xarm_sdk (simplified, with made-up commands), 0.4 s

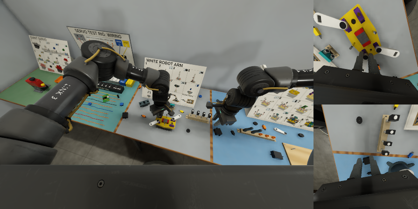R 378 -325 946, 0 0 -100, 100 1 0, 23. L 454 -18 881, 0 0 -100, -49 87 0, 16. Base. Head 0 55. Camera 121 0 1476, 57 0 -82, 0 -100 0
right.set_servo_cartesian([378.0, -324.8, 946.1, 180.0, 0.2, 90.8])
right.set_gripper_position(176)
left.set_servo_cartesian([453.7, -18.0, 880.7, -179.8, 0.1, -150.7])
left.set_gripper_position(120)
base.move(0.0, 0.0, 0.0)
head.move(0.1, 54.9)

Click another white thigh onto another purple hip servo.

right.set_servo_cartesian([378.6, -325.1, 945.9, 180.0, 0.2, 90.8])
left.set_servo_cartesian([453.8, -17.7, 869.2, -179.9, 0.0, -150.7])
left.set_gripper_position(3)
